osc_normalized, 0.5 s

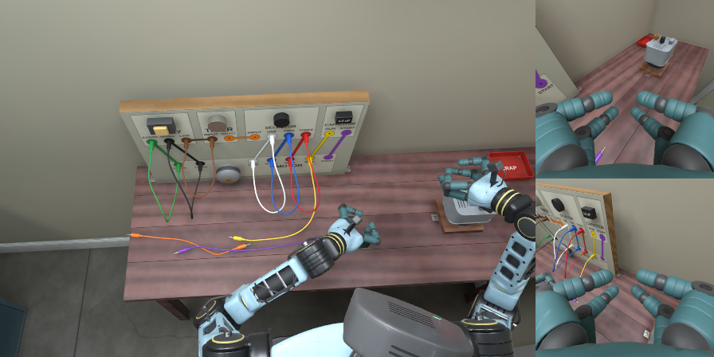R 469 -291 1140, 78 45 -43, 50 -87 0, 25, tips 19 -21 109, 19 21 110, -19 17 131, -19 -16 131. L 406 -112 991, 55 -71 -45, -79 -61 -1, 25, tips 19 20 109, 19 -21 109, -19 -17 131, -19 17 131. Base. Camera 29 167 1996, 46 -3 -89, -6 -100 0

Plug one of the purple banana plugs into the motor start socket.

[0.000, 0.000, 0.000, 0.000, 0.000, 0.000, 0.55, 0.000, 0.000, 0.000, 0.000, 0.000, 0.000, 0.000, 0.000, 0.000, 0.000, 0.000, 0.000, 0.039, 0.254, -0.547, -0.019, 0.000, -0.612, 0.55, 0.000, 0.000, 0.000, 0.000, 0.000, 0.000, 0.000, 0.000, 0.000, 0.000, 0.000, 0.000, 0.000, 0.000, 0.000]
